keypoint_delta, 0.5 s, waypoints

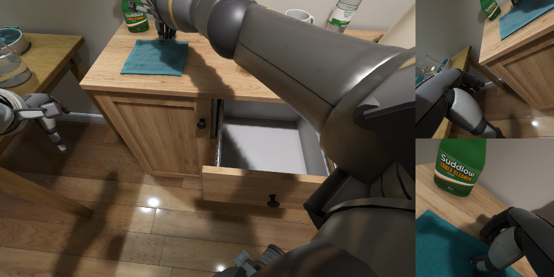R -163 371 683, -16 99 1, 4 0 100, 33, tips 13 16 105, 18 62 105, 3 62 105, -10 63 102, -23 64 92. L -301 314 235, -2 100 4, 37 4 -93, 81, tips 13 10 103, 18 -89 104, 3 -89 105, -11 -90 102, -24 -88 86. Camera 1185, 0 83 55, 100 0 0

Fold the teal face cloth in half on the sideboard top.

R499505500502500520500500480t500505500i500496500m500495500r500494500l500494500 L500501501499500500499500500
